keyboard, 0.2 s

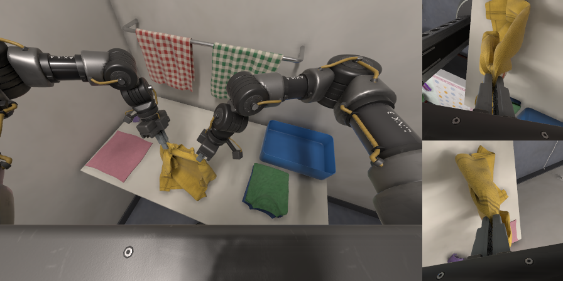R -38 499 264, -43 90 -8, -37 -25 -90, 3. L -171 499 315, 26 90 -35, 32 26 91, 4. Base. Head 0 56. Camera 758, 0 83 56, 100 0 0

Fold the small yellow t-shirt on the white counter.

R> d7 f16 w15 i1 e5 l1 x1 L> d6 f16 w15 i1 q5 x2
